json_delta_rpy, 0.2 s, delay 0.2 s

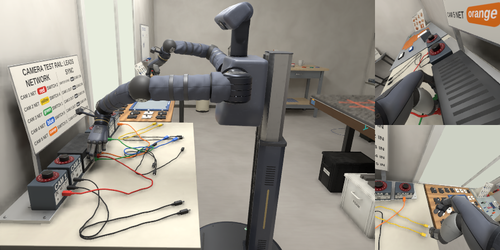R 495 -359 297, 4 6 -100, 82 -58 0, 34, tips 15 22 124, 23 71 125, 6 71 125, -10 40 66, -21 39 59. L 640 176 53, 11 6 -99, 17 -98 -4, 13, tips 10 -34 123, 24 -62 125, 10 -63 125, -10 -43 56, -22 -42 51. Base. Camera 149 1185 544, 9 -95 -31, -100 -10 1

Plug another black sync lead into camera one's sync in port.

{"left": {"position": {"x": -11.9, "y": -0.8, "z": 20.9}, "rotation": {"roll": -0.2, "pitch": 0.0, "yaw": -0.3}, "grip": 0.24, "thumb": {"thumb_x": 2.6, "thumb_y": 0.5, "thumb_z": 0.6}, "middle": {"middle_x": -2.4, "middle_y": -0.2, "middle_z": 0.0}, "ring": {"ring_x": 0.1, "ring_y": 0.2, "ring_z": 3.7}, "little": {"little_x": 0.4, "little_y": 1.9, "little_z": 2.6}}, "base": {"forward": -0.3, "left": 0.0, "turn_left": 0.1}}
